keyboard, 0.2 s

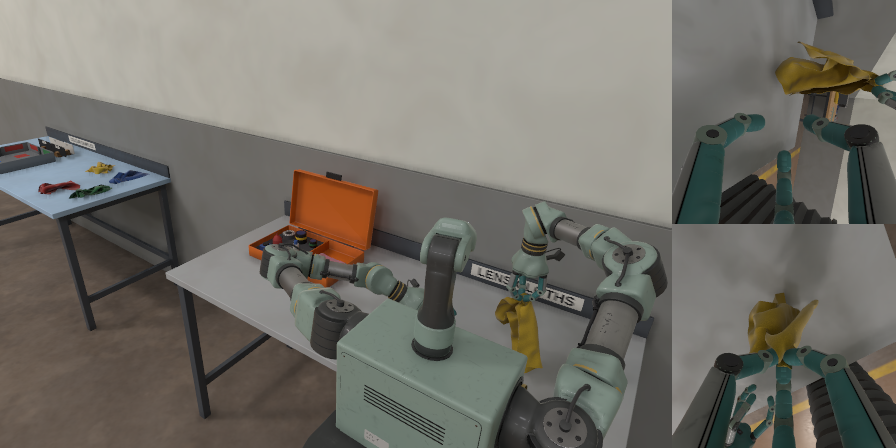R 513 703 1019, 2 100 6, -23 7 -97, 2, tips 0 -11 144, 8 3 143, -7 3 143. L 319 806 1037, 84 50 -20, 54 -77 36, 50, tips 0 33 146, 29 -16 147, -29 -16 147. Base. Camera 966, 0 43 90, 100 -1 0

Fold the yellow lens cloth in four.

R> a10 r21 s8 q1 x2
